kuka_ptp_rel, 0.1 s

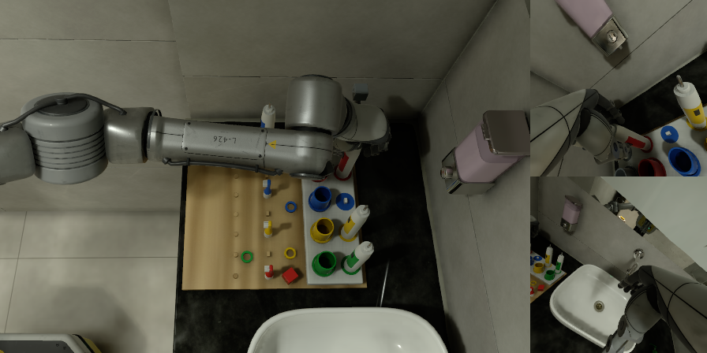R joints 92 31 -60 91 -120 95 -106, 619 61 388, 0 0 -100, 100 0 0, 104, tips 9 -10 133, 25 112 135, 7 113 135, -11 113 131. L joints 50 42 -30 50 36 -57 20, 823 528 134, -2 13 -99, -98 -20 0, 35, tips 14 -25 134, 25 -76 135, 7 -77 136, -11 -44 70. Torso joints 847. Camera 622 135 926, 4 39 -92, 100 0 5

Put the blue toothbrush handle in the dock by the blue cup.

L: PTP_REL {A1 0.17, A2 0.56, A3 0.37, A4 1.24, A5 0.11, A6 -1.29, A7 0.10}
L: GRIP(34.9)
